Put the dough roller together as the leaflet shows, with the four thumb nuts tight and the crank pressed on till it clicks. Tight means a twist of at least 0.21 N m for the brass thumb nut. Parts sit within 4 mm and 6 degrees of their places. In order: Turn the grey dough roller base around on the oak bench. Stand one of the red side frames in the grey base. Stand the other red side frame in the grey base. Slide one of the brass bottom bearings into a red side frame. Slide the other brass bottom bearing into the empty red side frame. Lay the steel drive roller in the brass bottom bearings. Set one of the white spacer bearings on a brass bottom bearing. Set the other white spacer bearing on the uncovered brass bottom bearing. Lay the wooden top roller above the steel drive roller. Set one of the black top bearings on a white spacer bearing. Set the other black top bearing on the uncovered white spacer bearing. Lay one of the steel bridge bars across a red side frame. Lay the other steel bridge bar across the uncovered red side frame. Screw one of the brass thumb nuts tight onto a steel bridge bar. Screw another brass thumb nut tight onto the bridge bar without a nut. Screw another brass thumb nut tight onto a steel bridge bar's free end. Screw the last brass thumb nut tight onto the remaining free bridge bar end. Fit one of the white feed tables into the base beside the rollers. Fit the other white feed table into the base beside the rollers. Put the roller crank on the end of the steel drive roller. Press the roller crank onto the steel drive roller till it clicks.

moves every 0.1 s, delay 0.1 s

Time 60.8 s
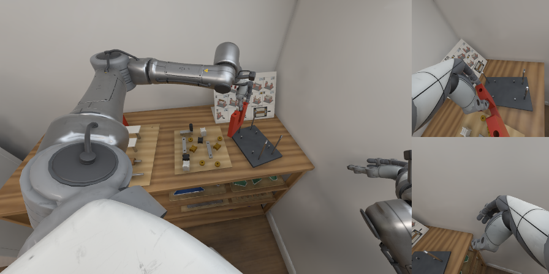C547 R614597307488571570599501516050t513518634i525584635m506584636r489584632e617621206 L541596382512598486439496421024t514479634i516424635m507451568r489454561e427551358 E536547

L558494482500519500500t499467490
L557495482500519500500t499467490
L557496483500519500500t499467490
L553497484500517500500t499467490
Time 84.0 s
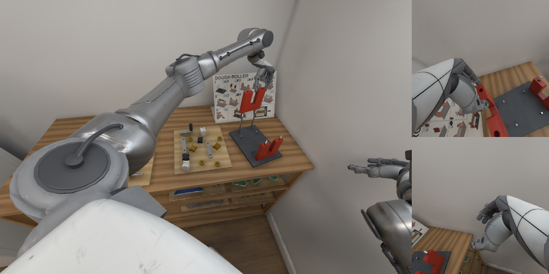C547 R613596306488570570599501516050t513518634i525584635m506584636r489584632e617621206 L566597418499598479408491463024t514479634i515424636m507452568r489454560e480555359 E536547

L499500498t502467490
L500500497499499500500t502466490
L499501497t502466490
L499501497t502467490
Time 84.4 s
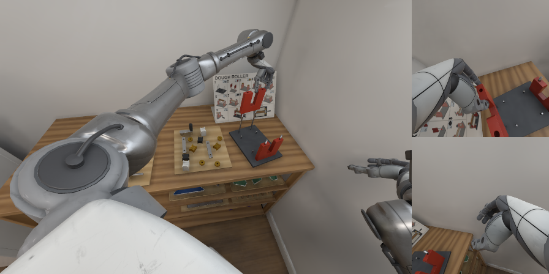C547 R613596306488571570599501516050t513518634i525584635m506584636r489584632e617621206 L566599418499598478408491462024t514479634i515424636m507452568r489454560e480556359 E536547

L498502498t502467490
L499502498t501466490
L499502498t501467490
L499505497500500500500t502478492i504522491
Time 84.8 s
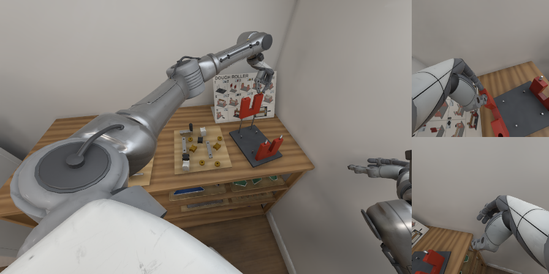C547 R613596306488570570599501516050t513518634i525584635m506584636r489584632e617621206 L566600418499598478408491462000t518457629i519445630m507452568r489454560e481557359 E536547

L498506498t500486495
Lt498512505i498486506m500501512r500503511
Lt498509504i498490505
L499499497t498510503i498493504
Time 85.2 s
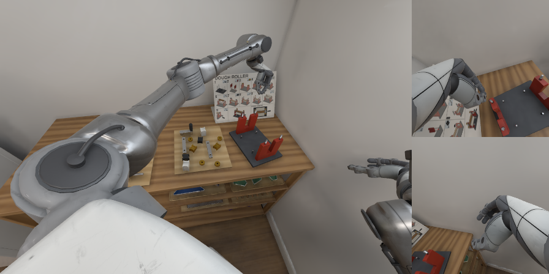C547 R613596306488570570599501516050t513518634i525584635m506584636r489584632e617621206 L566602418499598478408491462000t517461632i518440633m507453575r489456566e481558359 E536547

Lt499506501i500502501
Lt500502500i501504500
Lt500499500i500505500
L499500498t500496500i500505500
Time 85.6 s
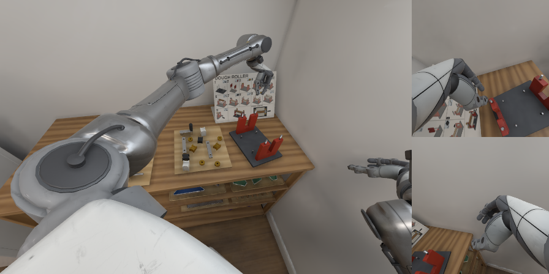C547 R613596306488570570599501516050t513518634i525584635m506584636r489584632e617621206 L566602418499598478408491462006t516468634i518439636m507453580r489457571e481558359 E536547

L499508498t501496501i501505500
L499518498t501496501
L499529498t501495500
L499535498t501494500
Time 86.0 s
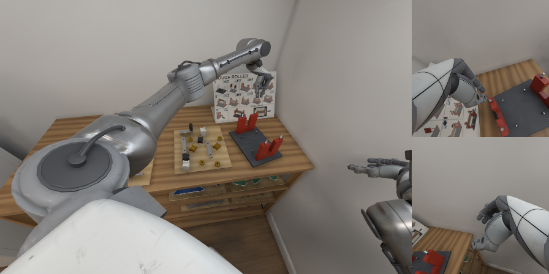C547 R613596306488570570599501516050t513518634i525584635m506584636r489584632e617621206 L566609418499598478408491462000t516462635i518444636m507453580r489457571e481562359 E536547

L499539498t501494500
L498539499t501495500
L499538498t500496499i500504499
L499536498t502484494i503517494m500500498r500499498
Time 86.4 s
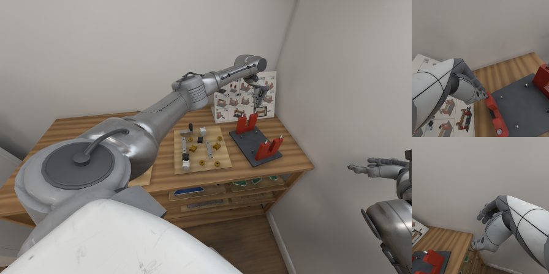C547 R613596306488570570599501516050t513518634i525584635m506584636r489584632e617621206 L566623418499597478408491462000t517458635i518444636m507453580r489457571e483568357 E536547

L499532497t502479492i504522491m500500496r500500497
L497530499t502487496i500513495r500500497
L497521500t502480493i500515493m500500497r500500497
L495516501t501495499i499497501m500500497r500499497
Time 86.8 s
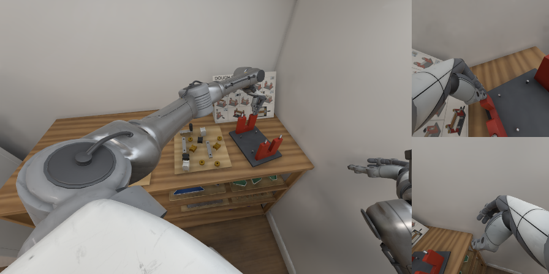C547 R614596307488570570599501516050t513518634i525584635m506584636r489584632e617621207 L568634419500598478408491463000t517459635i520450634m507453576r489456568e488573355 E536547

L494517501500500500500t503475491i503519491m500500497
L495517502t503474490i504521490m500500497r500499498
Lt503473489i504523488r500499498
Lt503471488i504523488m500499498r500499498
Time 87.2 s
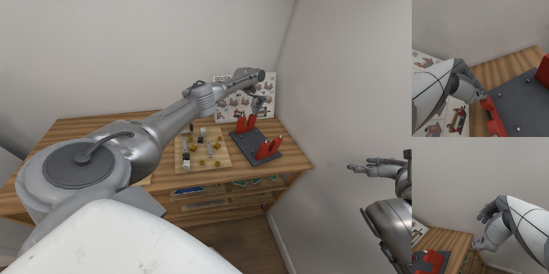C547 R614596308488570570599501516050t513518634i525584635m506584636r489584632e618621209 L568634420499598479408491463000t517459635i519449634m507453572r489455565e492572355 E536547

Lt504470487i505524487m500499498r500499498
L495515501t504469487i505525487
L495509501t504468486i505526485m500500499r500500499
L495502501t504468486i505527485m500500499r500500499
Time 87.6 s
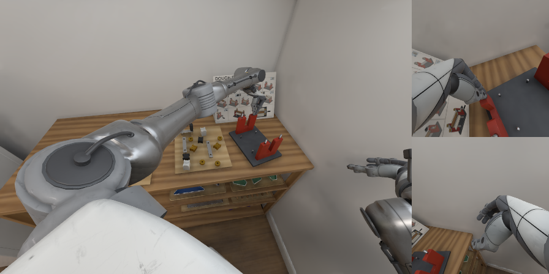C547 R614596308488570570599501516050t513518634i525584635m506584636r489584632e618621208 L568634419499598478408491463000t517458635i519449634m507452570r489454562e491572355 E536547

L496491501t504466485i506528484
L496480501t505465484i506529483m500500499r500499499e490491507
L496470500t505465484m500500499
L495466499500500499500t505465483r500500499
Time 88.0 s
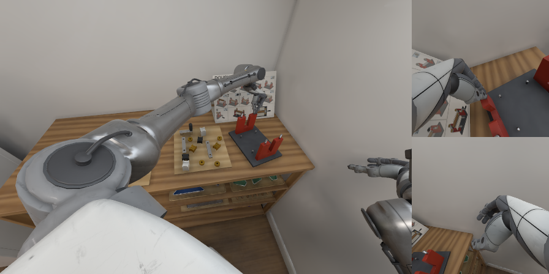C547 R614596307488571570599501516050t513518634i525584635m506584636r489584632e617621206 L567630418499597478408490463000t517459635i519449634m507452569r489453561e486572355 E536547

L495466499t505465483m500500499
L498469498t501494498i500498500m500501503r500502503
L499471498t501492498i499500500m500501506r500502505
L500471498t504465484i505528485
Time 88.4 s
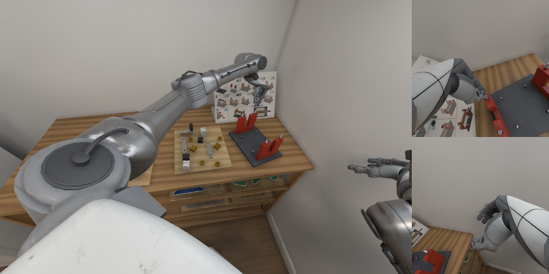C547 R614596306488570570599501516050t513518634i525584635m506584636r489584632e617621206 L567618418500598478408491463000t517458635i519446635m507452570r489455563e483567357 E536547

L499471498t504466484i506530484m500499500r500499500
L498471498t502480492i503518492m500500497r500499497
L498471498t501488496i501509497m500500498r500500499
L499472498t504479492i503518492m500500497r500499497
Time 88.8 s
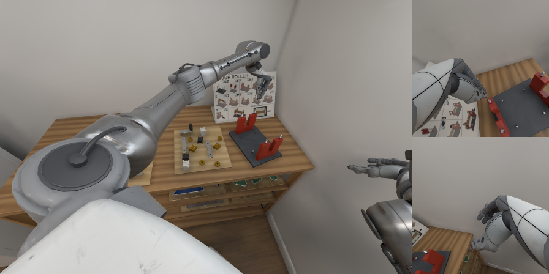C547 R613596306488570570599501516050t513518634i525584635m506584636r489584632e617621206 L566605418500598478408491463000t517456635i519446635m507453571r489455563e481560359 E536547

L499477498t502491497i501506498m500500497
L499482498t500498499i500499500m500499499r500499499
L499489498m500500504r500501504
Lt501496498i500503499m500501505r500502505
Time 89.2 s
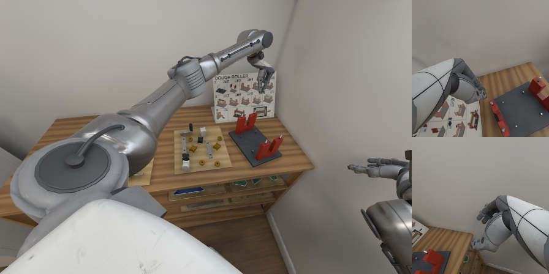C547 R613596306488570570599501516050t513518634i525584635m506584636r489584632e617621206 L566598418500597478408491463000t517457635i518444636m507452569r489454561e482557359 E536547

Lt501495498
Lm500500501r500500501
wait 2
L499500498
hold
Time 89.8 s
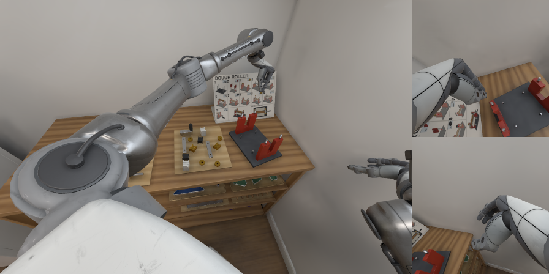C547 R613596306488570570599501516050t513518634i525584635m506584636r489584632e617621206 L566598418500597478408491463000t517457634i518444636m507453574r489455566e482556359 E536547

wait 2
Lt501496499i501502499
Lt499504501i500492502m499501506r500501501
L498499498t496520503i499471504m499501524r500504516
Lt493541501i502455501m498473551r499489549
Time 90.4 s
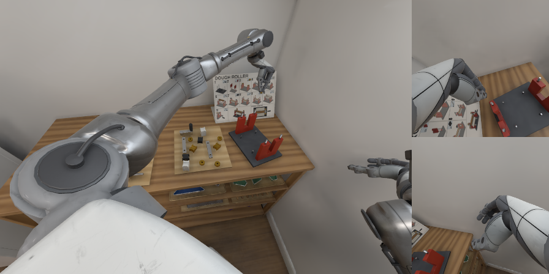C547 R613596306488570570599501516050t513518634i525584635m506584636r489584632e617621206 L567598418500597478408491463000t517457634i519442636m507453575r489455566e482556359 E536547

Lt494540499i505458497m500446552r498455561
Lt495534495i506476496m501439531r499428543
Li505487496m502461508r501444514
Lt499509498i502494498m501483500r501479500
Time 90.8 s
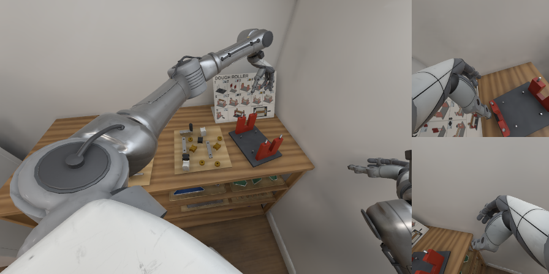C547 R613596306488570570599501516050t513518634i525584635m506584636r489584632e617621206 L566598418500597478408491463087t510502635i523393636m506405635r488414632e482556359 E536547

Lr501493498
Li500499500
L493500494500503499500t501493501i500507501m500504500r500502500e496499502
L481503486502509499500t502490501i500511501m500508500r500508500
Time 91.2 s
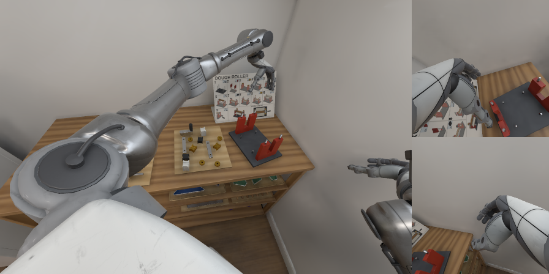C547 R613596306488570570599501516050t513518634i525584635m506584636r489584632e617621206 L566598418500597478408491463103t509511633i525387634m507388635r489388631e482556359 E536547

L467507478504516499500t502488501i500512501m500510500r500511500
L457512472505522499500t502489500i500511500m500510500r500510500
L453514469505526499500t502490500i500510500m500510500r500510500
L453517468505528498500t502490500i500510500m500511500r500510500
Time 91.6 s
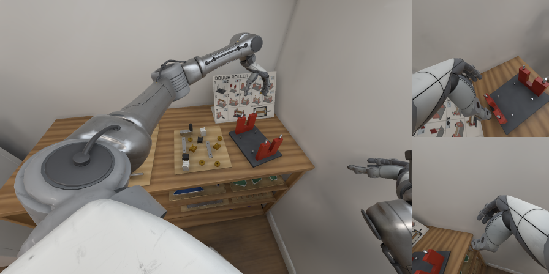C547 R613596306488570570599501516050t513518634i525584635m506584636r489584632e617621206 L556601411497599483402494482081t511497634i525402636m507399635r489399631e465561362 E536547

L455518469505528498500t502490500i500510500m500511500r500510500
L457520470505528497500t502489500i500511500m500511500r500511500e461513496
L459523472504527497500t502490500i500511500m500511500r500511500e464511494
L461527474503524497500t501492500i500505500m500505500r500505500
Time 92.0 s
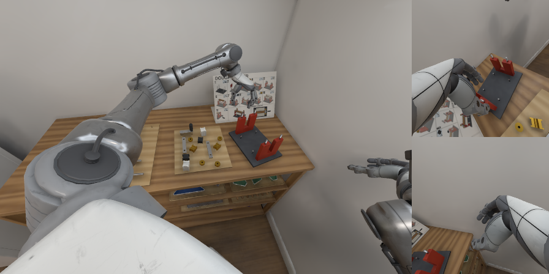C547 R614596306488570570599501516050t513518634i525584635m506584636r489584632e617621206 L538609399495600494402497520054t513484634i525415635m507413635r489413631e445568360 E536547

L466533478502520498500t500498500i500503500m500505500r500505500
L471539481502516498500t500498500
L476544483501513498500t500496499i500505499
L479547485501511499500t500501500i500501500
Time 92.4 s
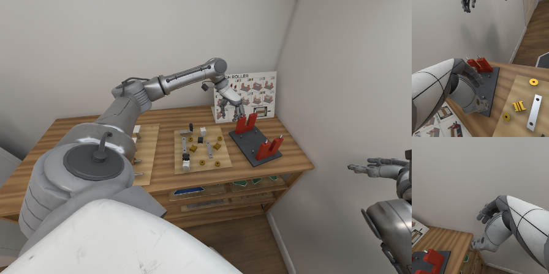C547 R614596307488570570599501516050t513518634i525584635m506584636r489584632e618621206 L524622391498600500412499547040t514478634i525422635m507421635r489421631e432574357 E536547

L480548486501509499500t500498500i500501500m500501500
L480548486501509499500t500500501i500498501
L481544486501508498500i500499500e492518491
L484537488501507499500i500499500
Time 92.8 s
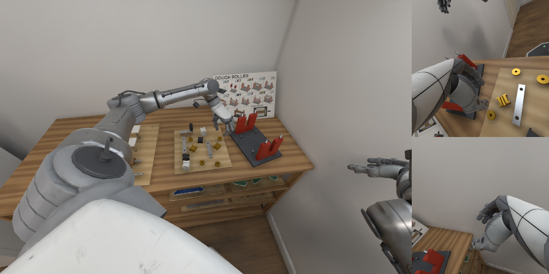C547 R614596307488571570599501516050t513518634i525584635m506584636r489584632e618621206 L515644384501600501420500561037t514476634i525423636m507422635r489422631e425585351 E536547

L489526492501504499500
L495513495
hold
hold
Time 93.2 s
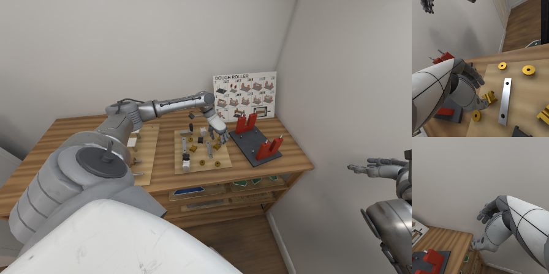C547 R614596307488571570599501516050t513518634i525584635m506584636r489584632e618621206 L511654382502600502423501564037t514476634i525423635m507422635r489422631e424588350 E536547

hold
L500498499
L500498500
L501498500
hold
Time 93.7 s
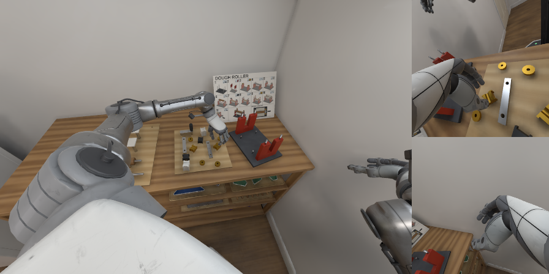C547 R614596307488570570599501516050t513518634i525584635m506584636r489584632e618621206 L511654382502600502423500564037t514476634i525423635m507422635r489422631e424588350 E536547

hold
L500498499
hold
L500503499500501500500
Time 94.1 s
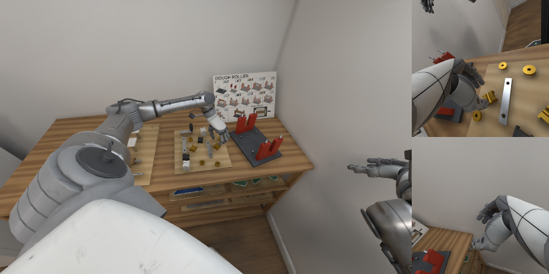C547 R614596307488570570599501516050t513518634i525584635m506584636r489584632e617621206 L512654382502600502423500564037t514476634i525423635m507422635r489422631e424588350 E536547

L500512499
L501520499
L501522498
L501521498
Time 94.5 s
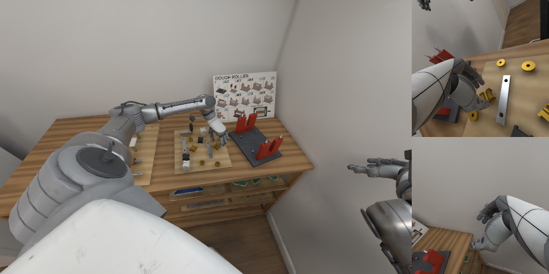C547 R614596307488571570599501516050t513518634i525584635m506584636r489584632e617621206 L512660382502600502424500565037t514476634i525423635m507422635r489422631e426590349 E536547

L500516499501500500500
L500511499
hold
L500501498
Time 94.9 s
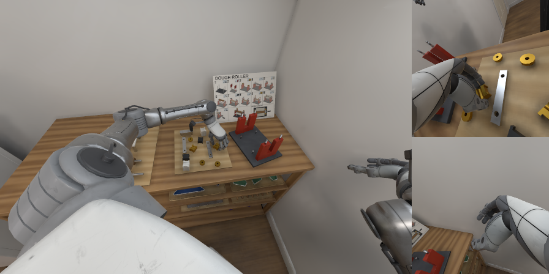C547 R614596307488571570599501516050t513518634i525584635m506584636r489584632e617621206 L512666382502600502424500565037t514476634i525423635m507422635r489422631e428594348 E536547

hold
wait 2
Lt500497500i500501500m500501500r500501500
L500500499t501494500i500505500m500505500r500505500
Lt501494500i500508500m500508500r500508500
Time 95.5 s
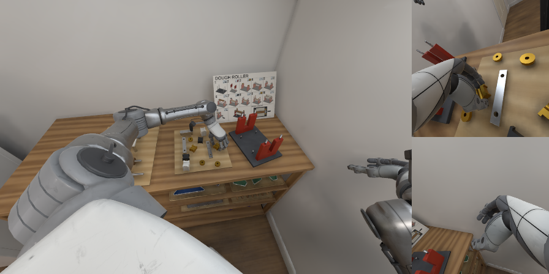C547 R614596307488571570599501516050t513518634i525584635m506584636r489584632e617621206 L512666382502600503424500565035t514474635i525423635m507423635r489422631e428594348 E536547

Lt501495500i500505500m500505500r500505500
Lt500500499r500505500
Lt501491498i500504499m500501499r500505500
Lt502482495i499508497m500504498
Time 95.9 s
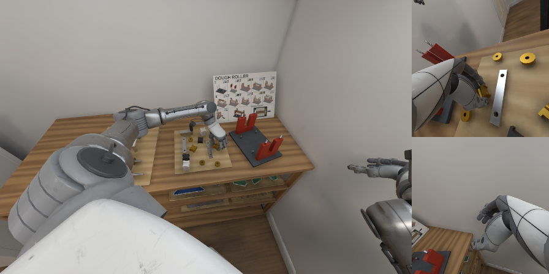C547 R614596307488570570599501516050t513518634i525584635m506584636r489584632e617621206 L512666382502600503424500565027t515472634i525428636m507428636r489430631e428594348 E536547

Lt502475492i499512496m500506497r500503499
Lt502477493r500504499
L500497499t502478493m499506498
L500490499t502478493i498512497
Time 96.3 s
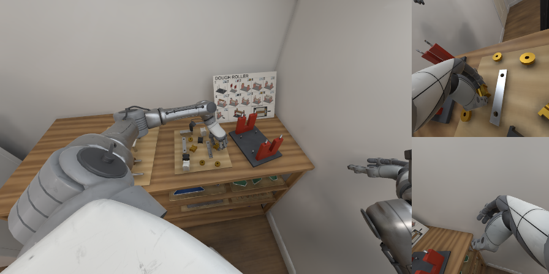C547 R614596307488571570599501516050t513518634i525584635m506584636r489584632e617621206 L512666382502600502424500565024t515469634i525429635m507429635r489431632e428594348 E536547

L501480498t502478493
L505467497500501500500t502478493r500505498
L511456496500503500500t502478493e503480510
L520448494500504500500t502478493
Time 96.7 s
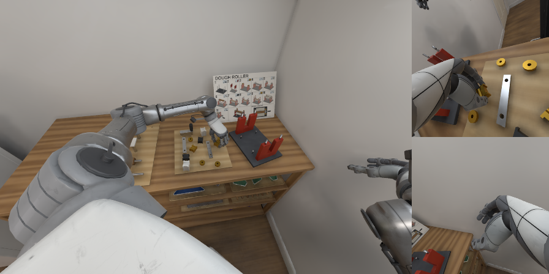C547 R614596307488571570599501516050t513518634i525584635m506584636r489584632e618621206 L513657382502600503425500566024t515469634i524429635m506429635r489431631e426591349 E536547

L527446492500505500500t502478493r500503499
L533447490500506500500t501478493
L538449489500507500500t501478493
L543454487500509500500t501478493
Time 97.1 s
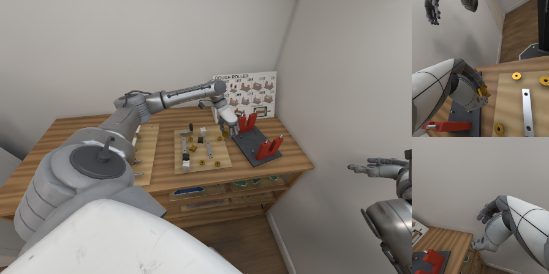C547 R614596307488571570599501516050t513518634i525584635m506584636r489584632e618621206 L525636379502600503430500571024t515469634i524429635m506429635r488431631e432583354 E536547

L547460486500511500500t501478493
L552467485499512500500t501478493
L555473484499513500500t501478493e564487505
L557482483500513500500t501478493e567488500
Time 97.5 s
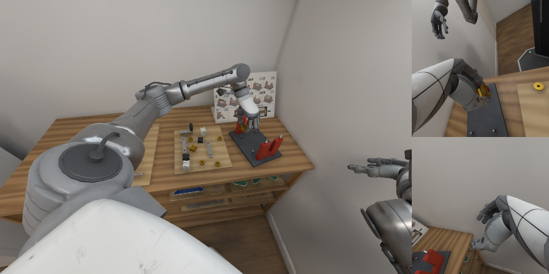C547 R614596307488571570599501516050t513518634i525584635m506584636r489584632e617621206 L548620373502600501444500583024t515469634i524429635m506429635r488431631e457576359 E536547

L557491483501513499500t501478493e568490495
L553502484501511499500t501478493
L546512486501509499500t501478493
L534520490501506500500t500478493
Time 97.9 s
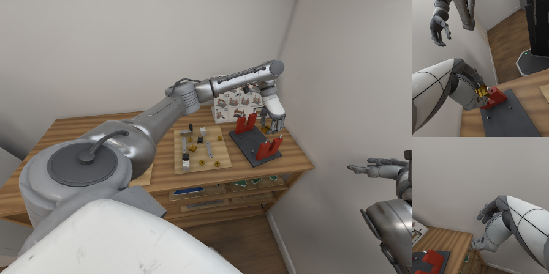C547 R613596306488570570599501516050t513518634i525584635m506584636r489584632e617621206 L567619368503600501457500590024t515469634i524429635m506429635r488431631e476573358 E536547

L523525493500504500500t500478493
L510524496t500478493
L502521498501500499500t500478493
L497512500t500478493
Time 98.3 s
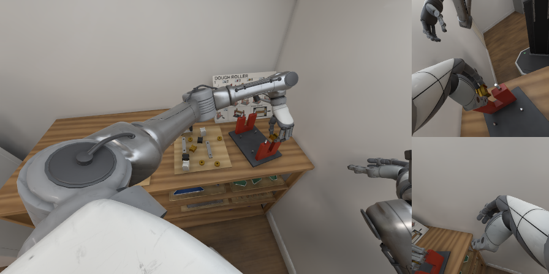C547 R613596306488570570599501516050t513518634i525584635m506584636r489584632e617621206 L576629366502600500462500592024t515469634i524429635m506429635r488431631e490576352 E536547

Lt500478493
L498499499t500478493
Lt500478493
Lt500478493
Lt499478493r501504499
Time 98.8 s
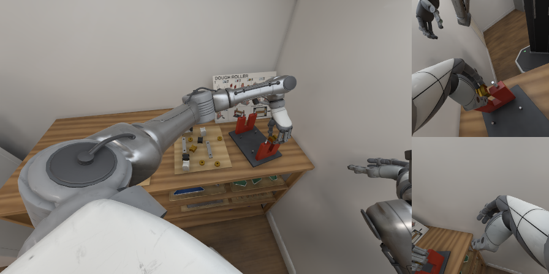C547 R613596306488570570599501516050t513518634i525584635m506584636r489584632e617621206 L576632366503600502461500592024t515469634i524429635m506429635r488431631e490578352 E536547

L498499499t499478493
L497499499t499478493
Lt499478493m500505499
Lt499478493
Lt499478493
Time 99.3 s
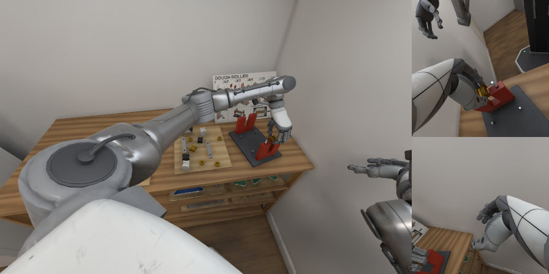C547 R613596306488570570599501516050t513518634i525584635m506584636r489584632e617621206 L576632366503600502461500592024t515469634i524429635m506429635r489431631e490578352 E536547

Lt499478493
L499499499500501500500t499478493
L500501500499502501500t499478493
L500502500t499478493
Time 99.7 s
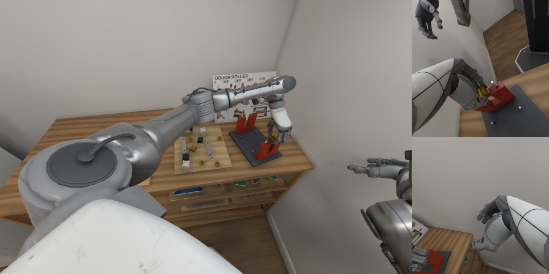C547 R613596306488570570599501516050t513518634i525584635m506584636r489584632e617621206 L576632366503600501463500593024t515469634i524429635m506429635r489431632e491578351 E536547

L500503499t499478493
L499503499t498478493
L498503499t498478493
L498503499t498478493
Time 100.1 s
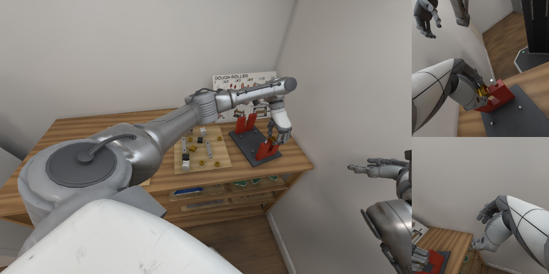C547 R613596306488570570599501516050t513518634i525584635m506584636r489584632e617621206 L576634366502600500463500593024t515469634i524429635m506429635r489431632e492578351 E536547

L498504499t498478493
Lt498478493
L499500499t498478493
Lt498478493r500505498
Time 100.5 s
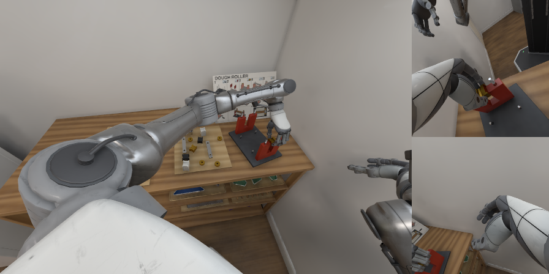C547 R613596306488570570599501516050t513518634i525584635m506584636r489584632e617621206 L576636366502600500463500593024t515469634i524429635m506429635r489431632e492579350 E536547

Lt498479493
Lt498479493
L498503499t498478493r500504499
L498512499t498478493
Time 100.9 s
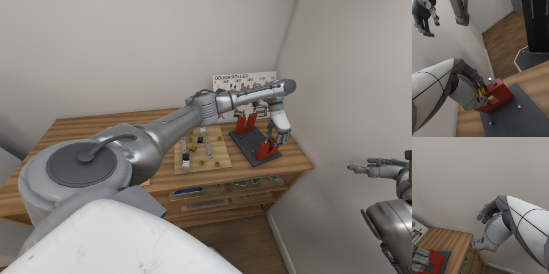C547 R613596306488570570599501516050t513518634i525584635m506584636r489584632e617621206 L576636366502600501463500593024t515469634i524429635m506429635r488432631e493579350 E536547

L498521498t498479493
L499528498t497479493
L499530498501501500500t497479493
L498528499t497479493m500506498
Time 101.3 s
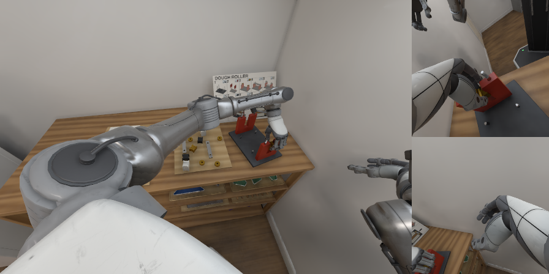C547 R613596306488570570599501516050t513518634i525584635m506584636r489584632e617621206 L576645366502600500463500593024t515469634i524429635m506429635r488431631e494582348 E536547

L498521499t497479493
L498513499t497479493
L498505498t497479493
L498500499t497479493
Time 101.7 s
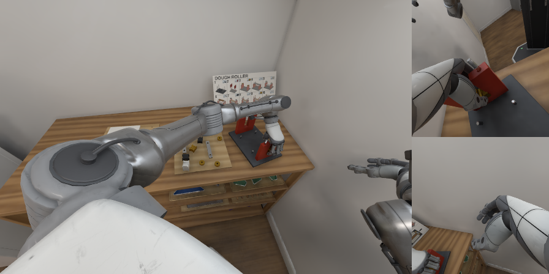C547 R613596306488570570599501516050t513518634i525584635m506584636r489584632e617621206 L576654366502600501464500593024t515469634i524429635m506429635r488432631e497586345 E536547

L498499499t497479493
Lt497479493
Lt497479493
Lt498489497i500506498m500503499r500502499
L499500499t500499500i500499500m500500501r500499500
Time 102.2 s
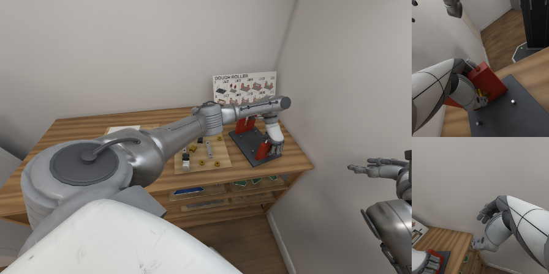C547 R613596306488570570599501516050t513518634i525584635m506584636r489584632e617621206 L576654366502600501464500593024t515470634i524429635m506429635r488432631e497586345 E536547

Lt500501500m500499500
Lr500499500
L498500499i500499500m500499500r500499500
Lt500500499m500498500r500498500
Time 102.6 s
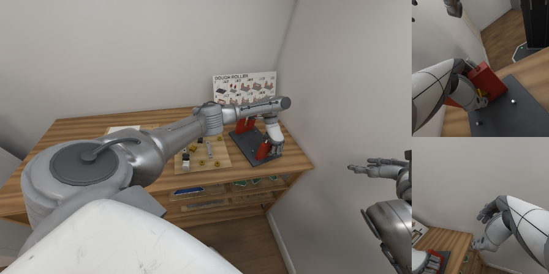C547 R613596306488570570599501516050t513518634i525584635m506584636r489584632e617621206 L576654366502600501464500593028t515472634i524428635m507428635r488430631e498586345 E536547

L498495499t499504500i500495500m500495500r500495500
L498487499t499506500r500492500e501492504
L498475499t499504500e497487508
L499462499
